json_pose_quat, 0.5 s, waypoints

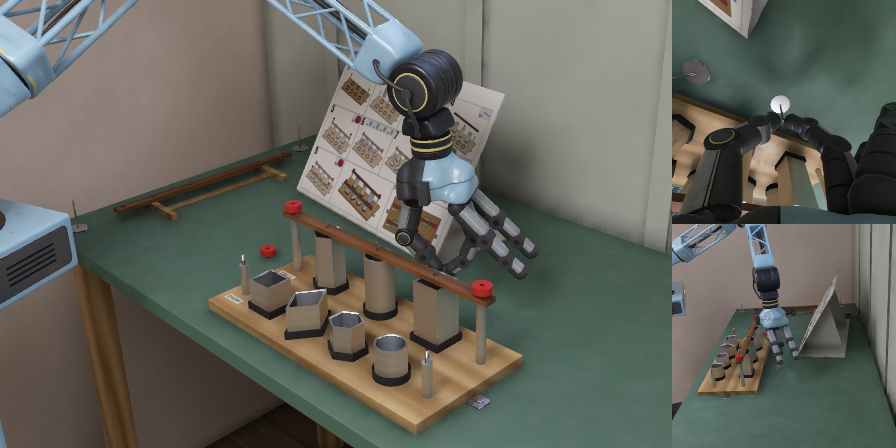R 505 -529 69, 2 -10 -99, 13 -99 11, 4, tips 0 -16 174, 30 123 158, 0 10 176, -30 120 161. Base. Camera -624 -1020 719, 77 47 -43, 50 -87 -5
{"arm": {"position": [0.505, -0.529, 0.069], "rotation": [0.053, 0.996, 0.066, 0.006], "gripper": 0.004, "thumb": [0.000, -0.016, 0.174], "index": [0.030, 0.123, 0.158], "middle": [0.000, 0.010, 0.176], "ring": [-0.030, 0.120, 0.161]}, "base": [0.000, 0.000, 0.000]}

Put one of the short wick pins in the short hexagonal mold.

{"arm": {"position": [0.505, -0.528, 0.066], "rotation": [0.053, 0.996, 0.066, 0.007], "gripper": 0.008, "thumb": [0.000, -0.016, 0.176], "index": [0.030, 0.125, 0.157], "middle": [0.000, 0.013, 0.178], "ring": [-0.030, 0.125, 0.157]}}
